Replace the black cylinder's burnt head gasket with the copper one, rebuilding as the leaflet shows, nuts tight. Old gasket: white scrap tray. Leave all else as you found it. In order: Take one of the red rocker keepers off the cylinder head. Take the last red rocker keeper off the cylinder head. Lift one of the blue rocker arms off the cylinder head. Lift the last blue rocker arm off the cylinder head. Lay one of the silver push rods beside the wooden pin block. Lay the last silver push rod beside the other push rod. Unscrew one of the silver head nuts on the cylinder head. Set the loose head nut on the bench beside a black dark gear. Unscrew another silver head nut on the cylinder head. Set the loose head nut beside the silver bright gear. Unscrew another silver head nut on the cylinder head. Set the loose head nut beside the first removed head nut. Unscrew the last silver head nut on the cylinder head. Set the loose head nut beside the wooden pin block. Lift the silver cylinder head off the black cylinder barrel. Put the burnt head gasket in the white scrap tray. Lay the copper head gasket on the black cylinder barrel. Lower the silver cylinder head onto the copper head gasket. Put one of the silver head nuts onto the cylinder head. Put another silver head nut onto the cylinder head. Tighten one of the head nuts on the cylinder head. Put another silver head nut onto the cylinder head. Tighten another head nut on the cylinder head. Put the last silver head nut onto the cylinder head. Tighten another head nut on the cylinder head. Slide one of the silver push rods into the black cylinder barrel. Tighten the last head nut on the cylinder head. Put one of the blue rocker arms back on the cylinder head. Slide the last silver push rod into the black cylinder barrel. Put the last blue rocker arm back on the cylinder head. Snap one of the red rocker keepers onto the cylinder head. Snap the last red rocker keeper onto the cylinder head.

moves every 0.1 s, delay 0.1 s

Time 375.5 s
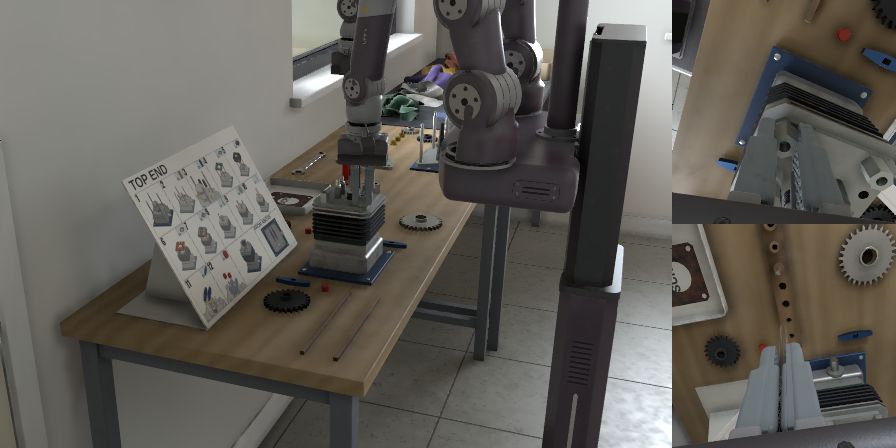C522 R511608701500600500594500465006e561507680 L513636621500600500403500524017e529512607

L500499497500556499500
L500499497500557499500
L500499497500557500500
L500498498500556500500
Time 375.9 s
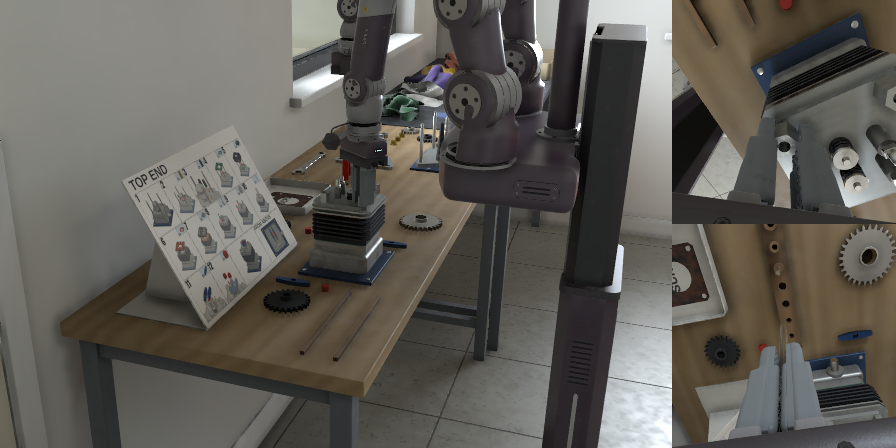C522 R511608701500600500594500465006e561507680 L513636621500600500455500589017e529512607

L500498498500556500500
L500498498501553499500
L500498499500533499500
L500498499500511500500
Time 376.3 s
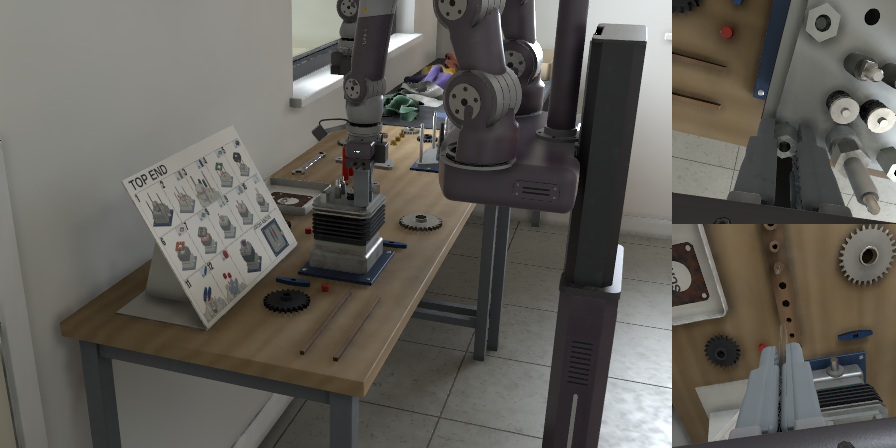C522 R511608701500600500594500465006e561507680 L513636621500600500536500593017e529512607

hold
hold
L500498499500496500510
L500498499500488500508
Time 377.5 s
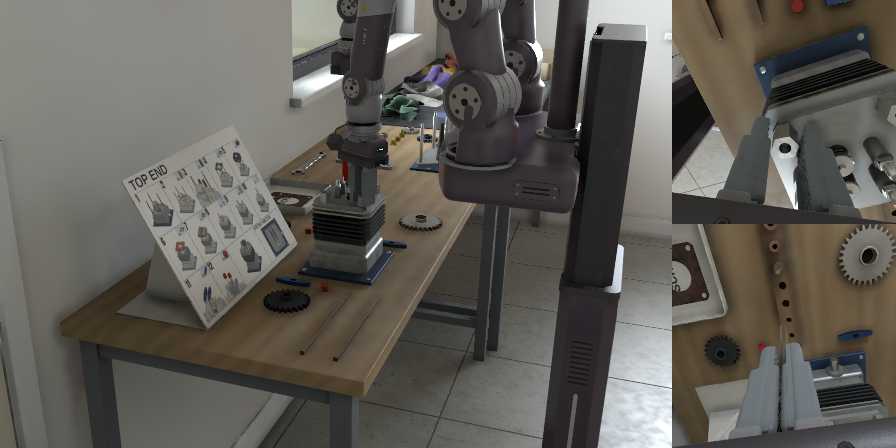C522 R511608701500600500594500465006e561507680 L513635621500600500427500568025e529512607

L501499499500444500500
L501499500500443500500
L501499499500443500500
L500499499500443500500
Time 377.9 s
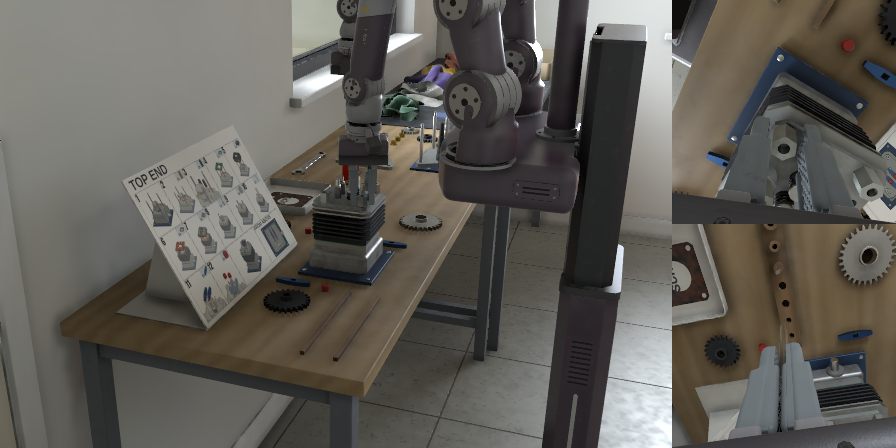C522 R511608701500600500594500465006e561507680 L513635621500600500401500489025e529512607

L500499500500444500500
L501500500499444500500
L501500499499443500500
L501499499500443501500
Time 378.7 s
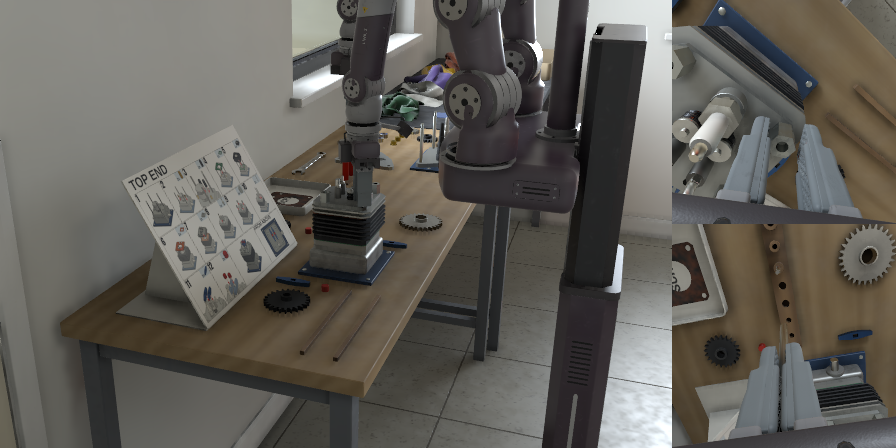C522 R511607701500600500594500465006e561507680 L513635621500600500525500403025e529512607

L501500499499443501500
L501500499500444500500
L501499500500444500500
L501499500500448500488
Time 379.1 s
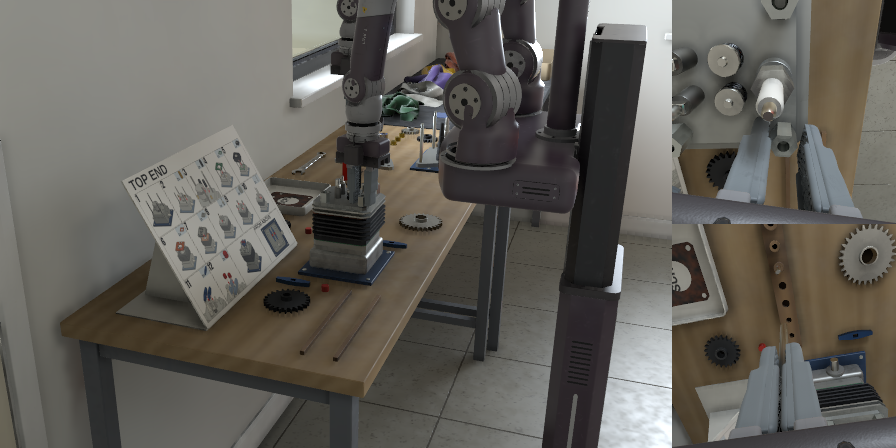C522 R511608701500600500594500465006e561507680 L513636621500600500590500456025e529512607

L501499499500471500500
L501499499500499500500
L501499499500527500500
L501499499500547500500
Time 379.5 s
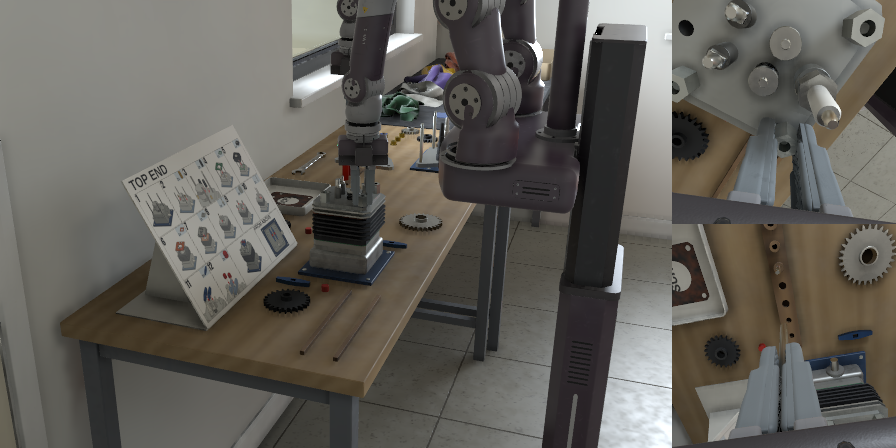C522 R511608701500600500594500465006e561507680 L513635621500600500600500498017e529512606

L501499499500556500500
L501499499500557500500
L501499499501556500500
L501499499501556499500
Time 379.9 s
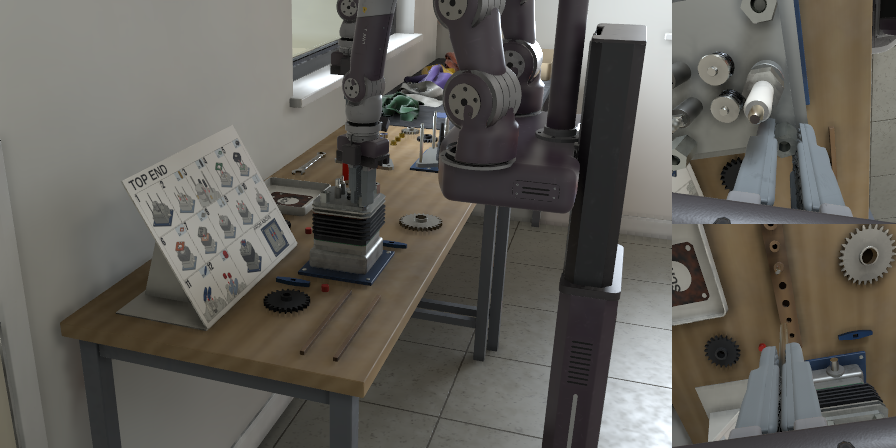C522 R511608701500600500594500465006e561507680 L513635621500600500570500428017e529512607

L502499499500557499500
L502499499500557500500
L502499498500556500500
L502499498500556500500
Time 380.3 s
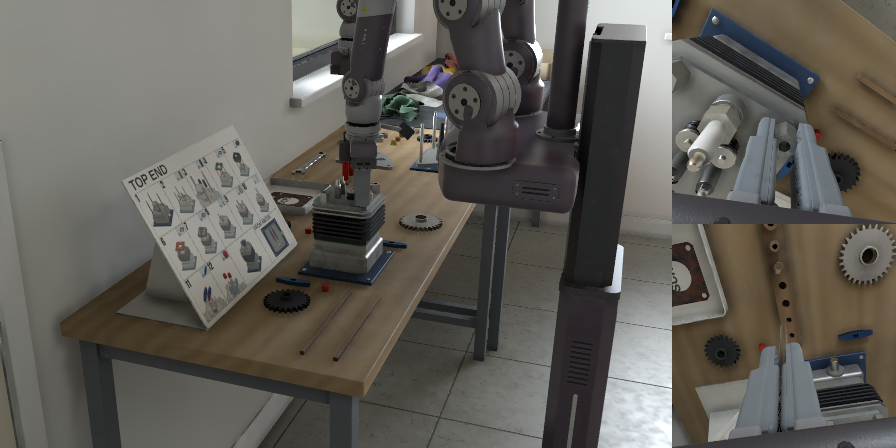C522 R511608701500600500594500465006e561507680 L513636621500600500491500400017e529512607

L502499498500557499500
L502499498500557499500
L501499498500556500500
L501499498500556500500
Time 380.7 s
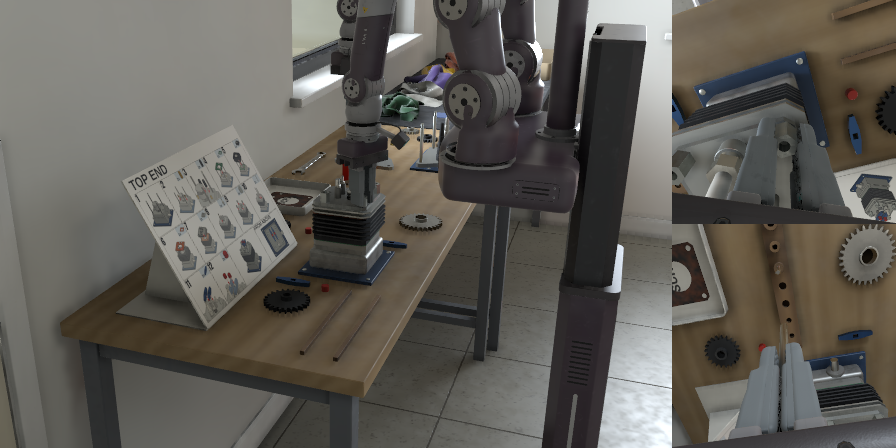C522 R511608701500600500594500465006e561507680 L513636621500600500419500442017e529512607

L501499498500556499500
L501499498500557499500
L501499498500557500500
L501499498500557500500
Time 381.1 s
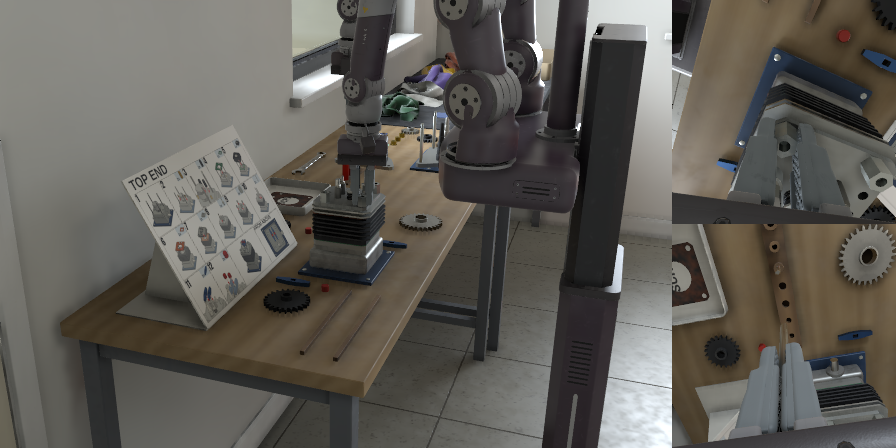C522 R511608701500600500594500465006e561507680 L513636621500600500403500523017e529512607

L501499498500556499500
L500499498501556499500
L500499498501557499500
R501499499 L500499498500557500500
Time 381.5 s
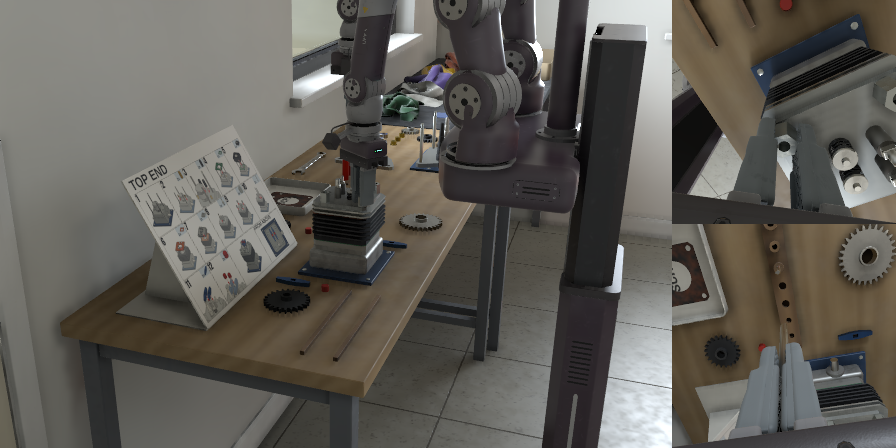C522 R511608701500600500594500465006e561507680 L513636621500600500454500589017e529512607

L500498498500556500500
L500498498500552500500
L500498498500533500500
hold
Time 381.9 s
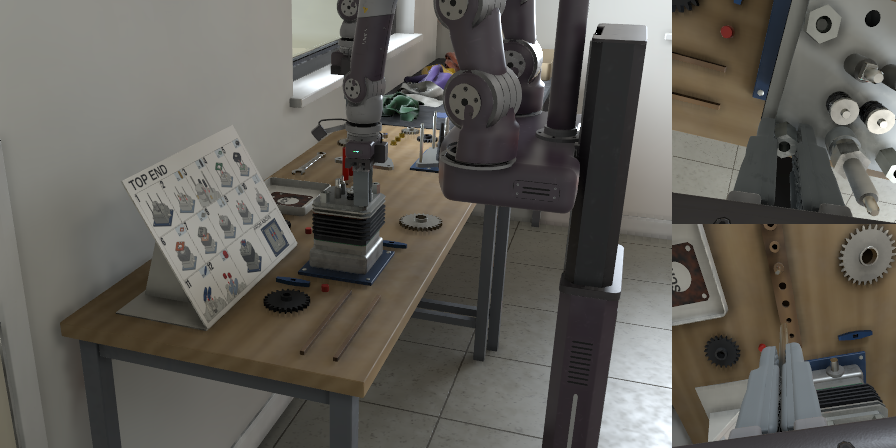C522 R511608701500600500594500465006e561507680 L513636621500600500535500594017e529512607

L500498499500502500500
hold
hold
L500498499500495500510
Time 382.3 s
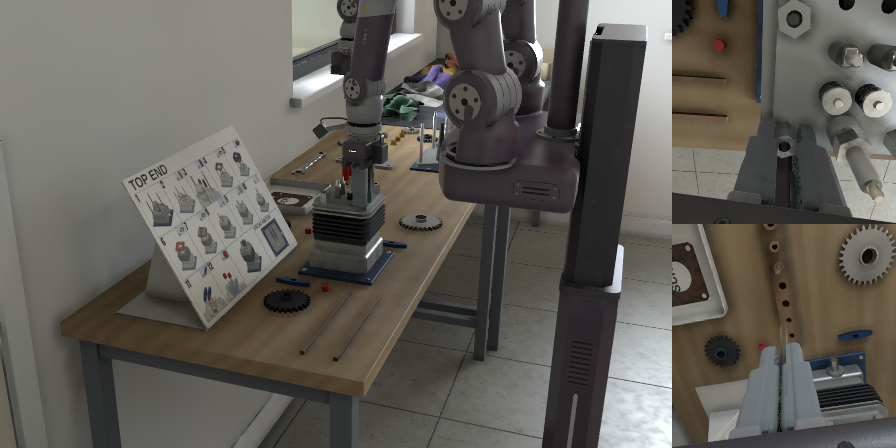C522 R511608701500600500594500465006e561507680 L513636621500600500545500589017e529512607

L500498499500488500508
L500499499500471500500
L501500499500455500500
L501499499500448500500
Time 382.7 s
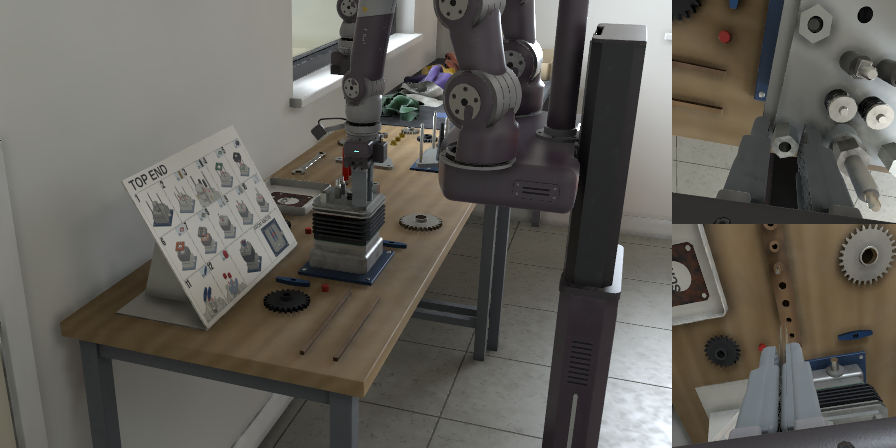C522 R511608701500600500594500465006e561507680 L513635621500600500525500597025e529512607

L501499499499446500500
L501499499499446500500
L501499500500446501500
L501499500500445501500
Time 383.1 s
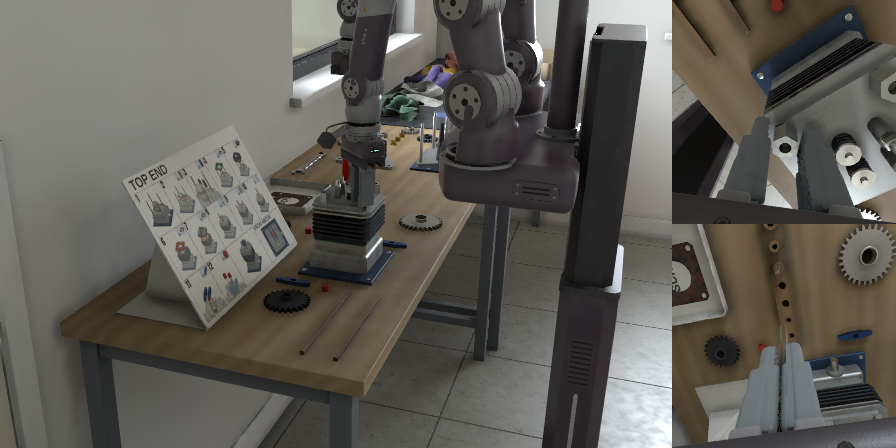C522 R511608701500600500594500465006e561507680 L513635621500600500447500585025e529512606

L501500499499446500500
L501500499499446500500
L501499499500446501500
L501499500500446501500
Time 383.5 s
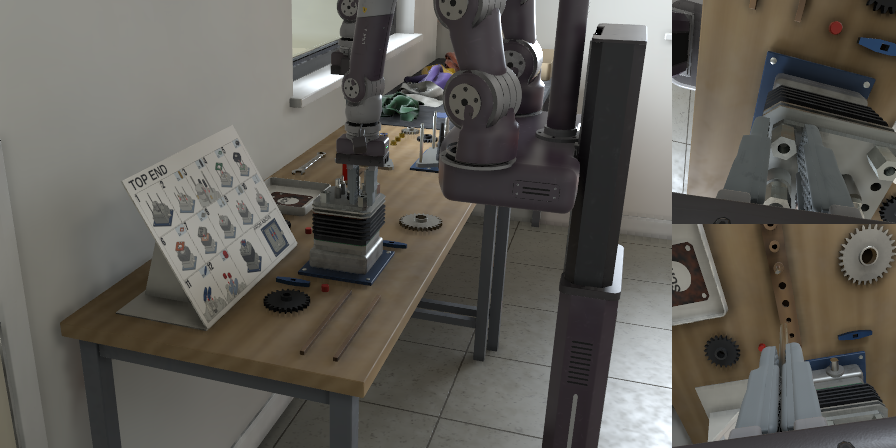C522 R511608701500600500594500465006e561507680 L513636621500600500402500518025e529512607

L501499499500446500500
L501499499500446500500
L501499499500446500500
L501500500500446500500
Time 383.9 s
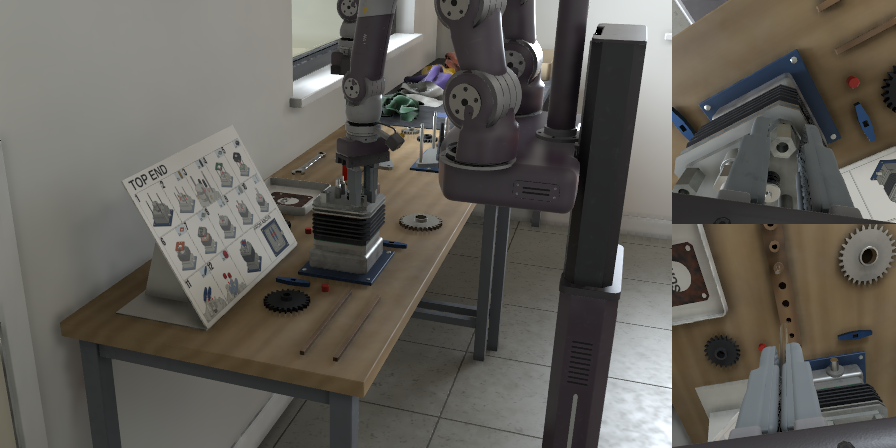C522 R511608701500600500594500465006e561507680 L513635621500600500420500441025e530512606

L501500500500446500500
L501499499500446500500
L501499499499446500500
L501499499499446501500
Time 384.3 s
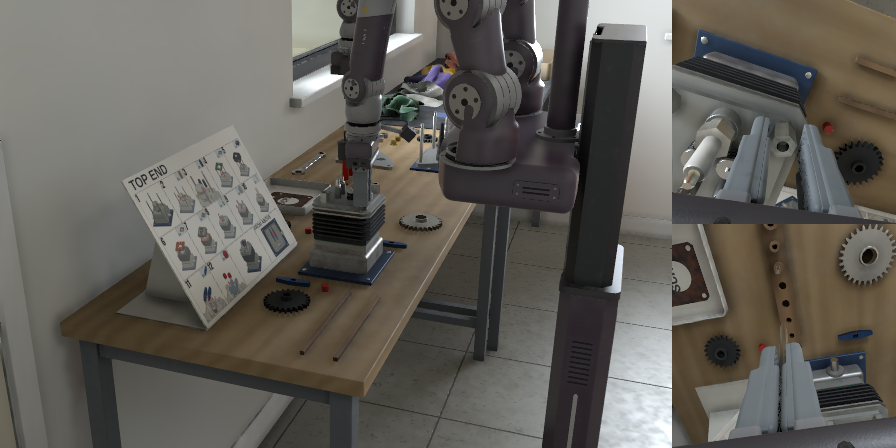C522 R511608701500600500594500465006e561507680 L513635621500600500489500401025e529512606

L501499500500450501476
L501499500500472500500
L501500499500499500500
L501500499500526500500
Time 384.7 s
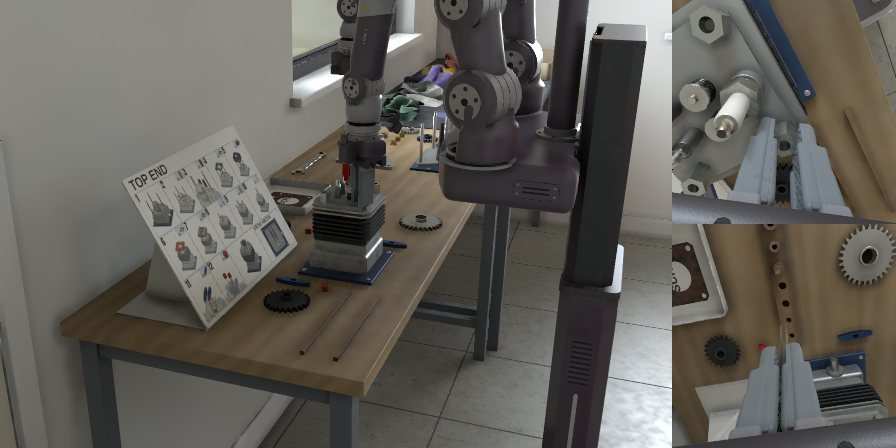C522 R511608701500600500594500465006e561507680 L513635621500600500552500415016e530512606

L501500499500544500500
L501500499500551499500
L501500498500553499500
L501499498500553499500
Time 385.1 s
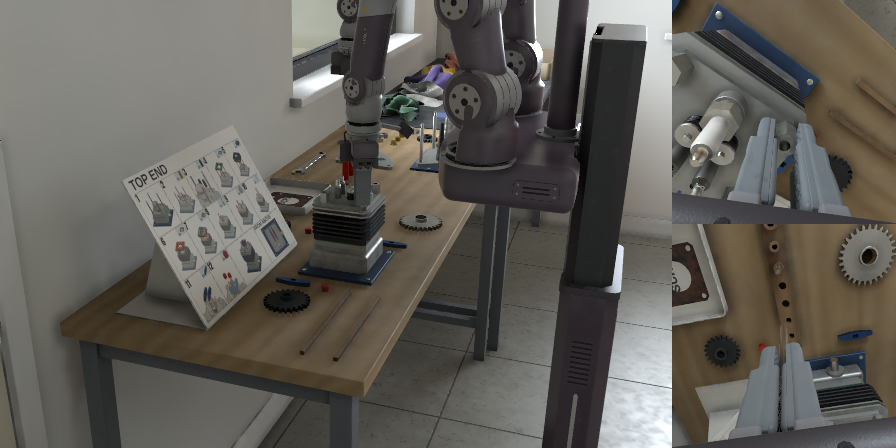C522 R511608701500600500594500465006e561507680 L513635621500600500499500400016e530512606

L501499498500552499500
L501499498500552499500
L501499498500552499500
L501499498500553499500
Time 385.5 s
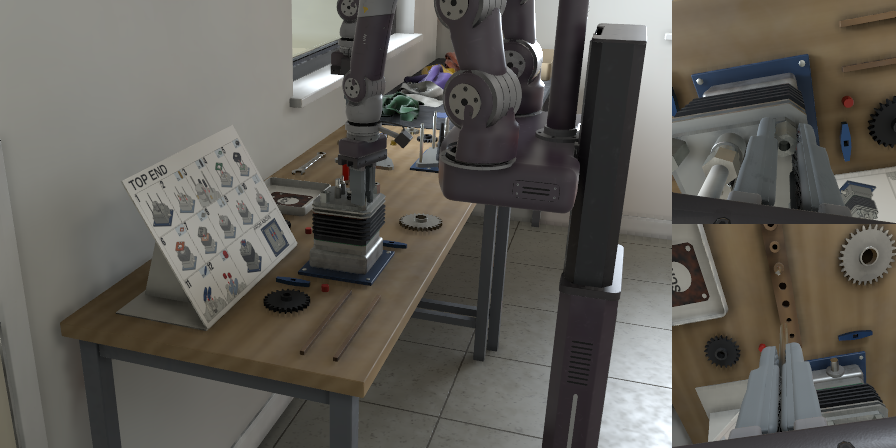C522 R511608701500600500594500465006e561507680 L513635621499600500428500431016e530512606

L501499498500553499500
L501499498500552499500
L501499498500552499500
L501499498500552499500
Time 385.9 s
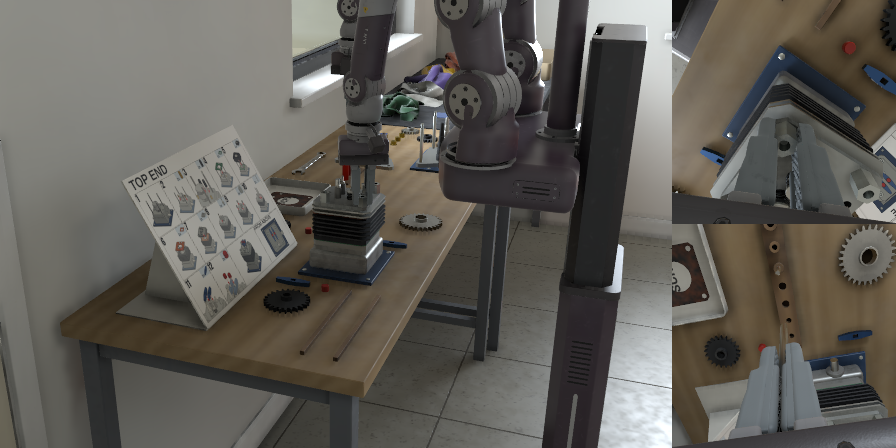C522 R511608701500600500594500465006e561507680 L513635621499600500400499504016e530512606

L501499498500552499500
L501499498500553499500
L501499498500553499500
L500499498500552499500
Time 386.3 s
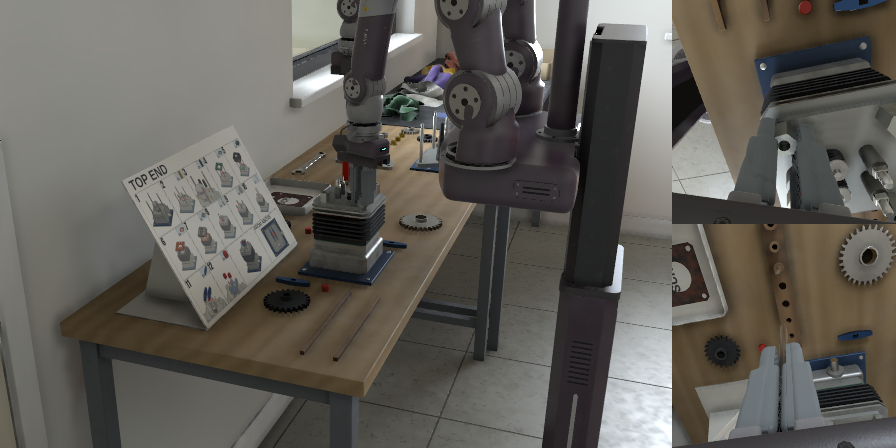C522 R511608701500600500594500465006e561507680 L513636621499600500433499574016e530512606

L500499498500550499500
L500499498500539499500
L500499498500526499500
L500499498500521499500
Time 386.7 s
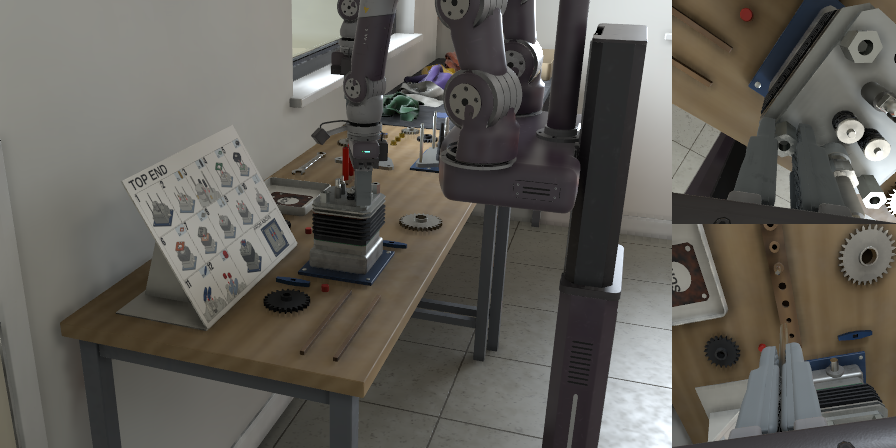C522 R511608701500600500594500465006e561507680 L513636621500600500498500600016e530512606

L500499498500520500500
L500499498500520500500
L500499498500520500500
L500499498500513500500
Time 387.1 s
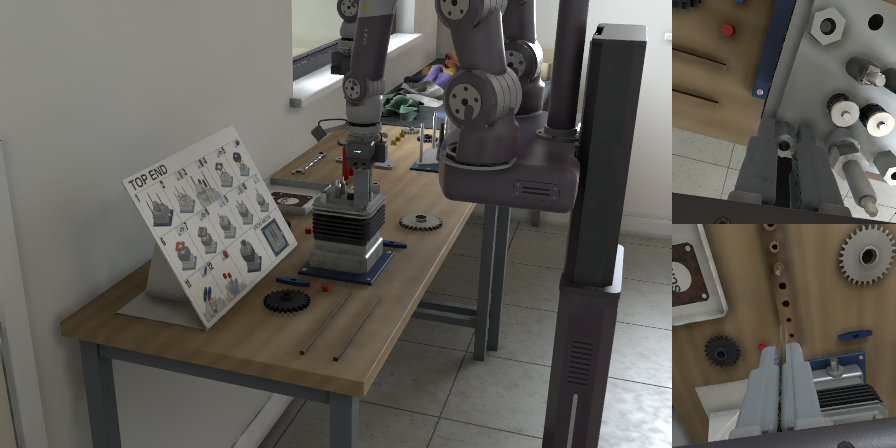C522 R511608701500600500594500465006e561507680 L513636621500600500527500596016e530512606

hold
hold
R498498485 L500499498500502500510
R494498471 L500497498500502500509
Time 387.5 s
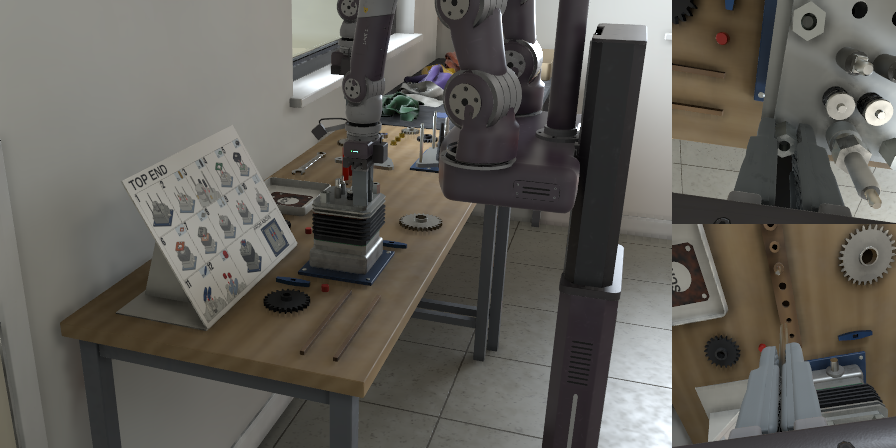C522 R511608701500600500594500465006e561507680 L513636621500600500536500593016e529512606

R492497459 L501487498
R491495453 L500478497
R491494451 L494476488500498500500
R490493451 L486478478500495500540
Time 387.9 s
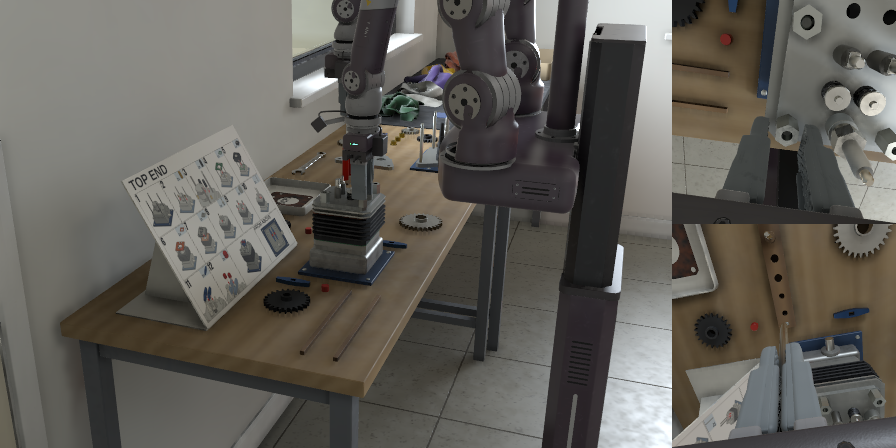C522 R507607685500600501594500465006e560507674 L513630620500600500538500593025e533509603

R490493451 L479484469499488500540
R490494451 L474490464499482500534
R489497451 L471495462499478500500
R490501452 L470498463499476500500
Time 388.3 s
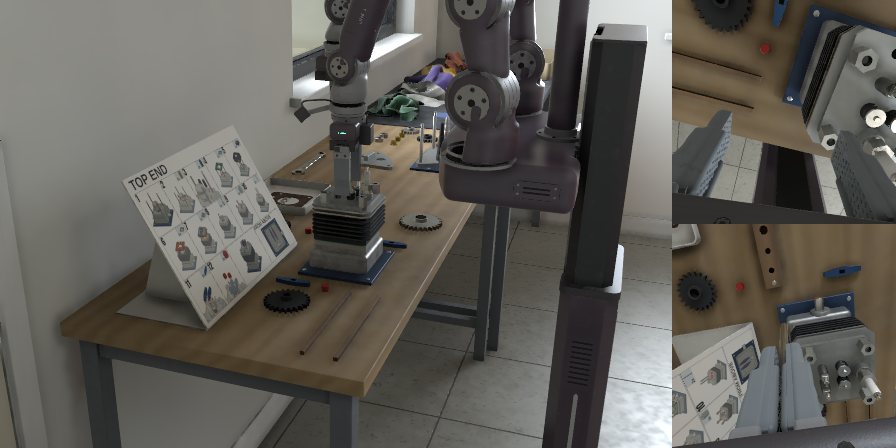C522 R501604665500600501594501465006e558507666 L504623608500600500522499598080e533505593

R490507453 L469500464499477500500
R491512455 L469500465499480501500
R493514463 L474500471499485501500
R495512473 L481499479499489501500
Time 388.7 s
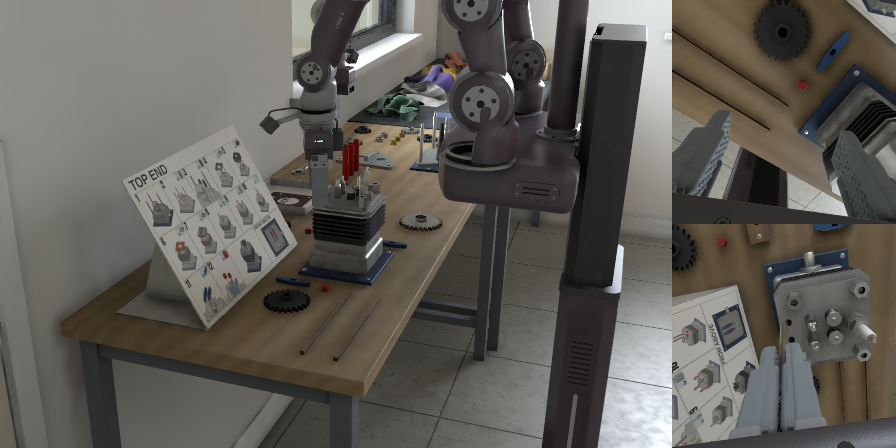C522 R496607644500600501594500465006e552511657 L490623592501600501489499599080e526507585

R498507485 L490499490499494501500
hold
R502499501500500500500
hold
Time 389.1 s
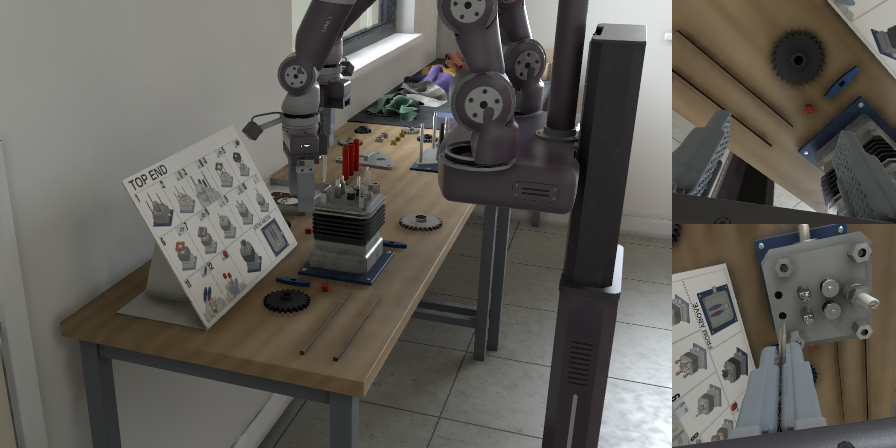C522 R494611637500600500594500465006e549514653 L484623587500600500479500598080e523508583

hold
hold
hold
hold
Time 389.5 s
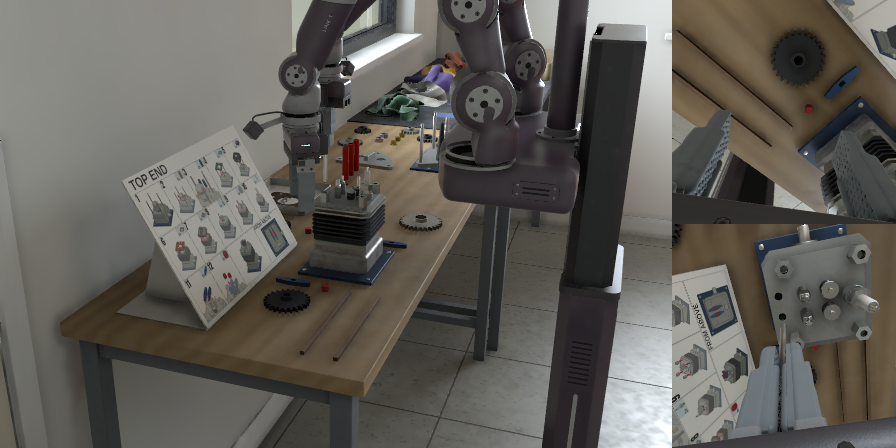C522 R494611637500600500594500465006e549514653 L484623587500600500479500598080e523508583

R502499502 L501499502
hold
hold
R501500501
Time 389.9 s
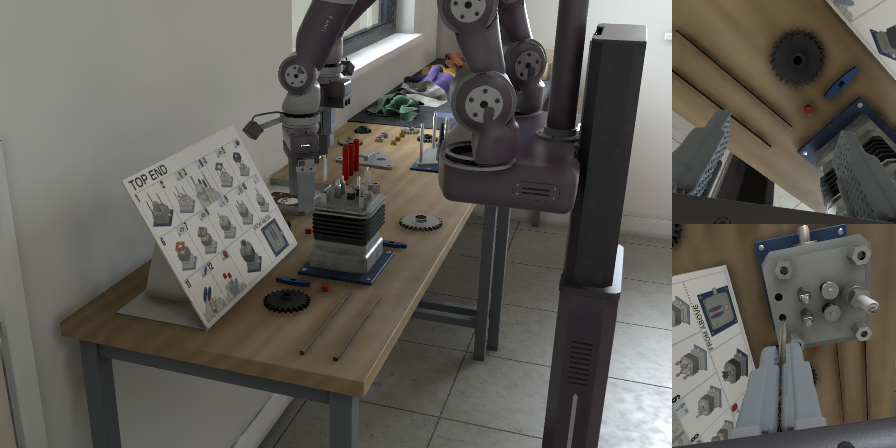C522 R494611637500600500594500465006e549514653 L484623587500600500479500598080e523508583

hold
R501503501
R501510500
R501514500
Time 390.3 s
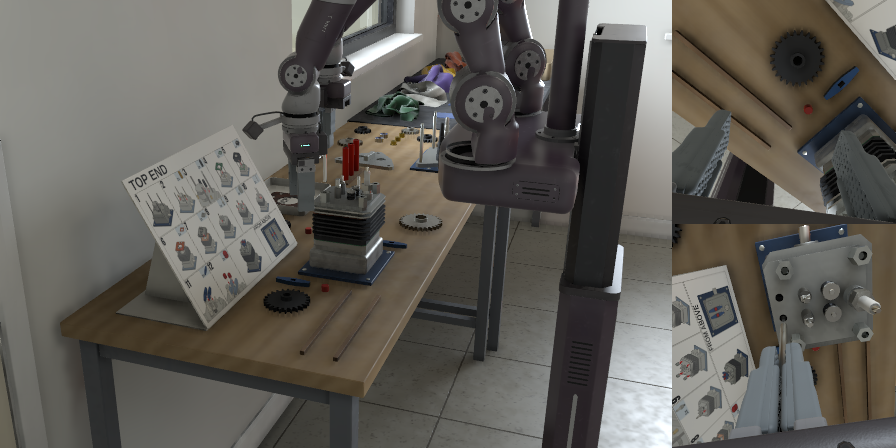C522 R494611637500600500594500465006e549514653 L484623587500600500479500598080e523508583

R501514500
R501513501
R502510501
R502505501
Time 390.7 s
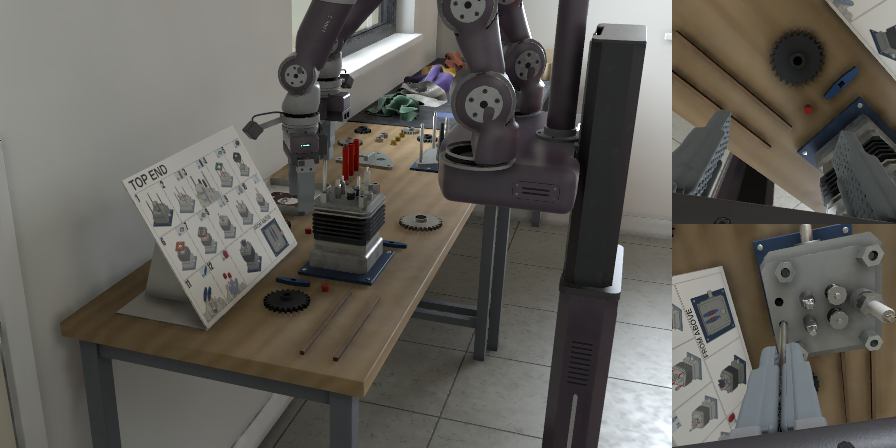C522 R494618637500600500594500465006e546517652 L484623587500600500479500598080e523508583

hold
hold
hold
R501509501
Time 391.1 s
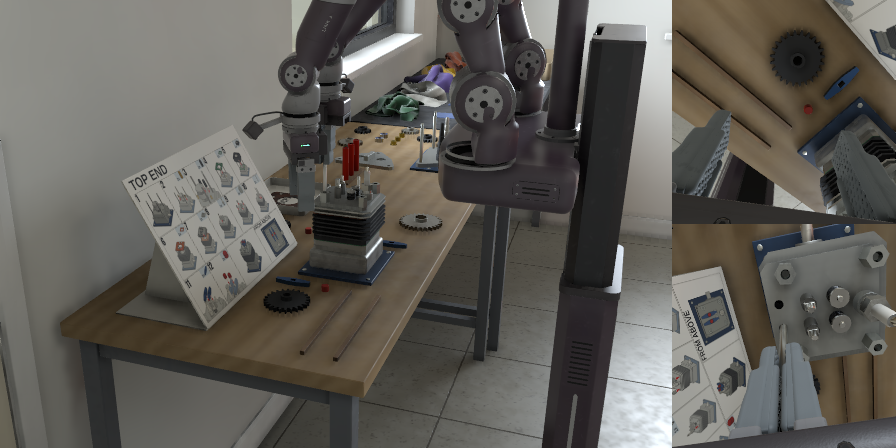C522 R494619637500600500594500465006e546518652 L484623587500600500479500598080e523508583

R501519501
R501525500
R501525500
R501522501
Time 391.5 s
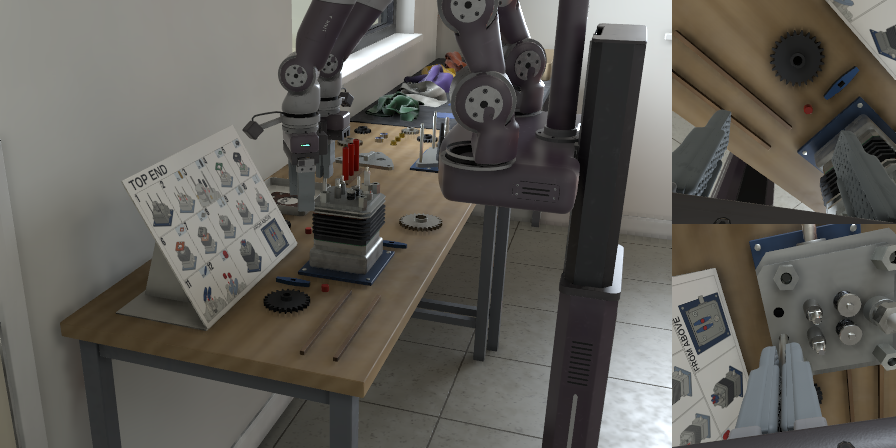C522 R494628637501600500594500465006e542522651 L484623587500600500479500598080e523508583

R502518501
R502513501
R501509501
R501504501
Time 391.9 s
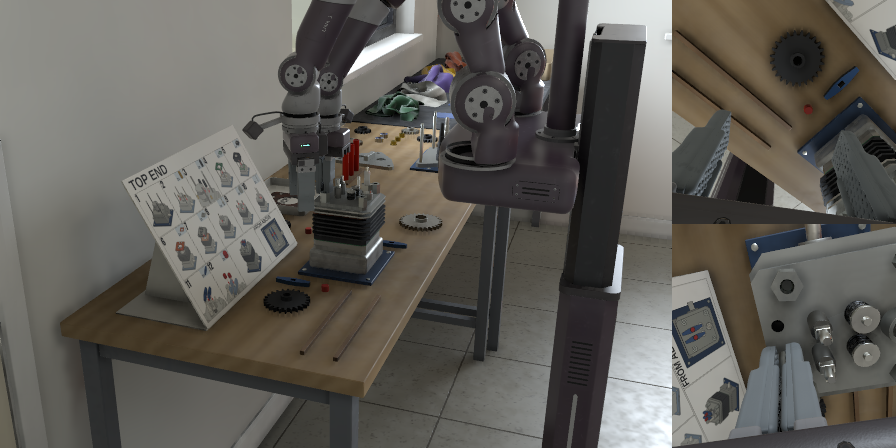C522 R494636637500600500594500465006e539527650 L484623587500600500479500598080e523508583

hold
hold
R502500500500500500510 L500509506500490500500
R501497500 L497520513500479500500
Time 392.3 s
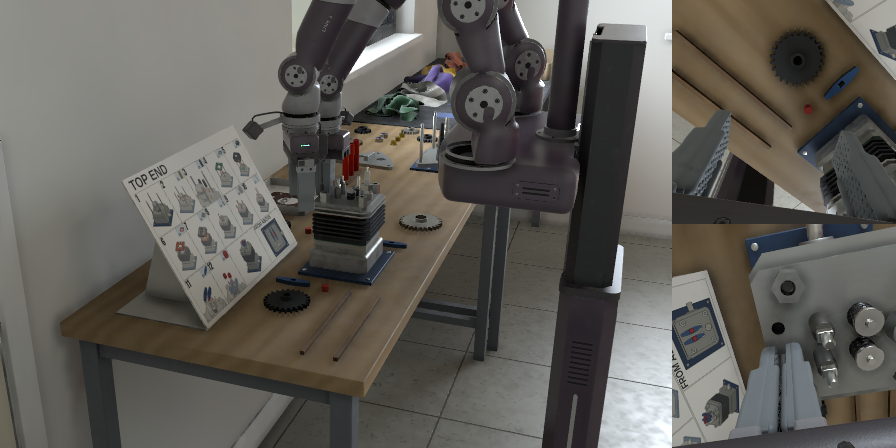C522 R494637637500600500594500465009e539527650 L484623587500600500477500597080e523508583

R500485501 L494530519500470500500
R501472503 L493537523499465500500
R504467509 L494541525499465500500
R507469519 L494542525500468501500
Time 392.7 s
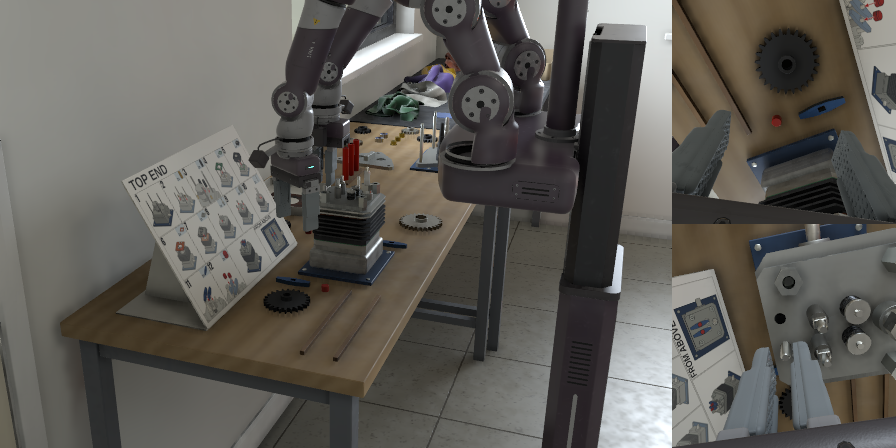C522 R494629638500600500594500465016e541524651 L481638596501600499436501577080e512517589

R510481534 L494543525500472501500
R512494546 L494542525500475501500
R513504551 L496534521500479501500
R514511552 L498525515500484501500
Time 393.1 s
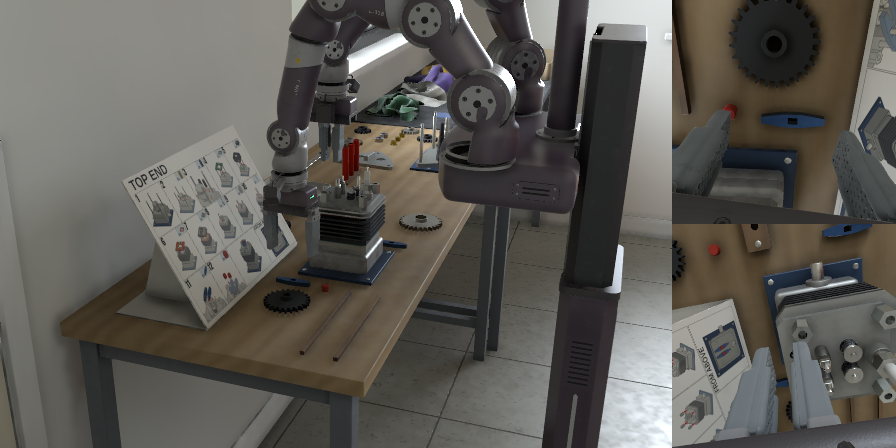C522 R498623653500600500594500465016e547516659 L478657606501600499410501544080e502533598

R515515551 L499513508501492501500
R514517550 L500503502501498501500
R514520549
R514522549
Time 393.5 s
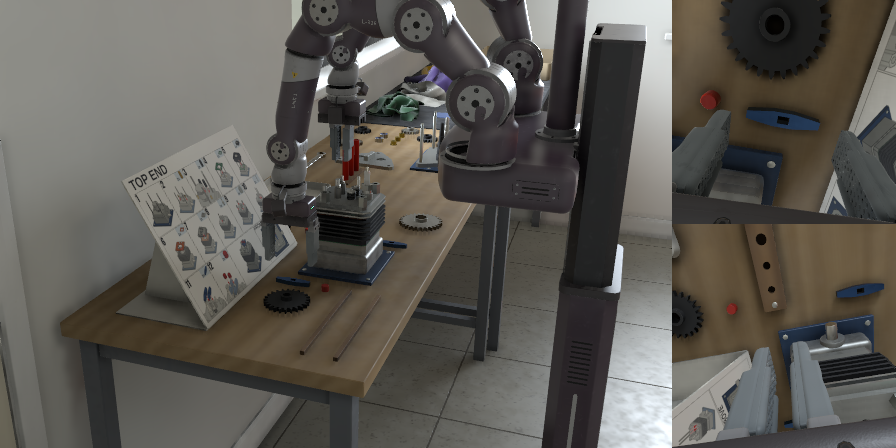C522 R504629675500600499594500465016e547517670 L477662609500600500406500534080e499539601

R513523548
R513523548
R513522549
R513521547
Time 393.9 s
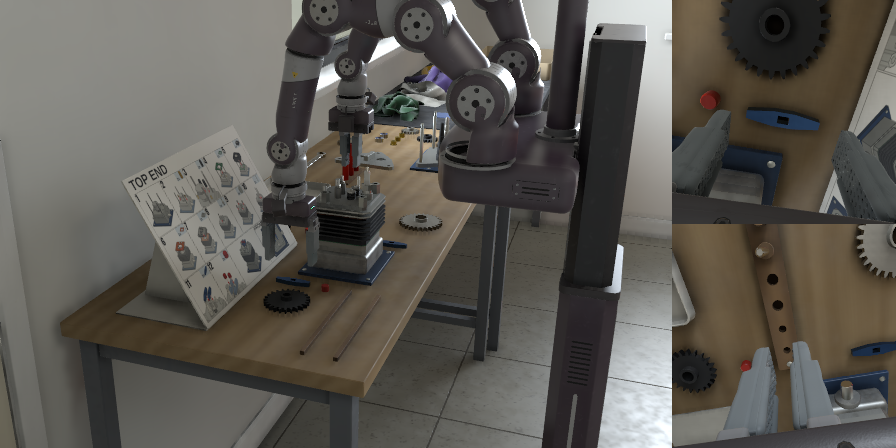C522 R510639696500600499594499465016e545522682 L477662609500600500406500534080e499539601

R512518540
R510513531
R506507518
hold
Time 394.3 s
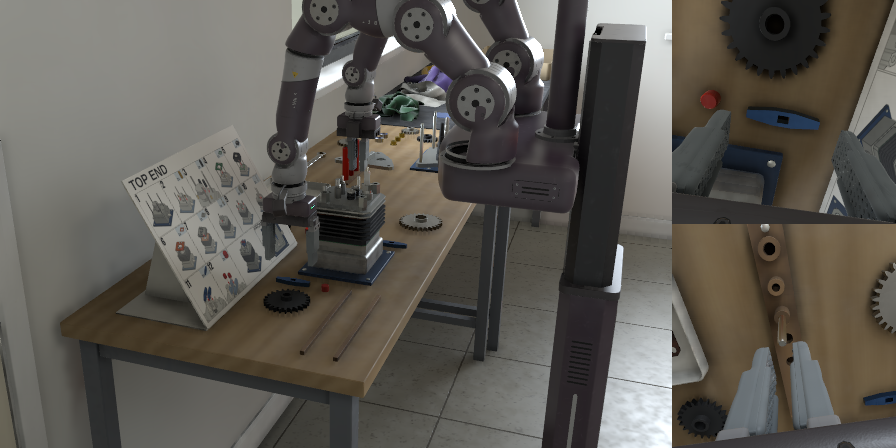C522 R515646711500600499594499465016e545528694 L477662609500600500406500535080e499539601

hold
hold
L501499500
hold
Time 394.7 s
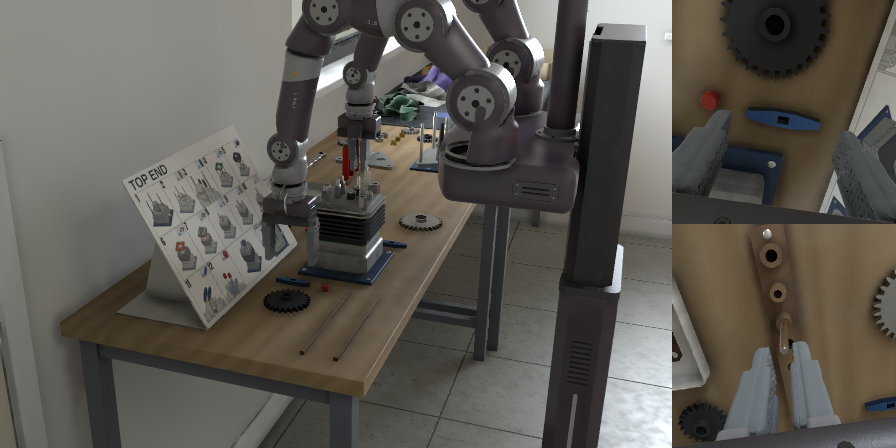C522 R515647712500600500594500465016e545529695 L477662609500600500406500535080e499539601

R501500499
hold
hold
hold
R501510499 L501511499
